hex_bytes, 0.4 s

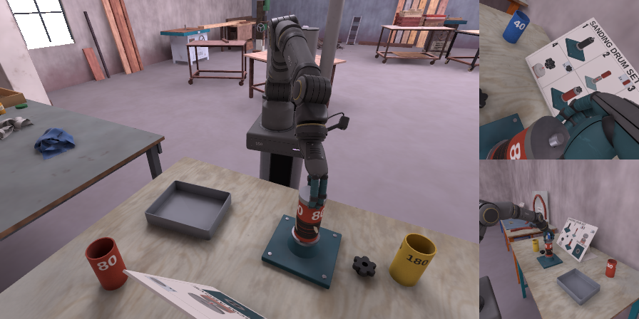R 152 352 410, 0 100 0, -9 0 -100, 52, tips 13 7 105, 18 72 105, 3 71 105. Base. Camera 532, -1 54 84, 100 1 0

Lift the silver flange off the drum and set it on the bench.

8088017258008008008BC80C8367F47FB7D07F980A7D47FD800800800
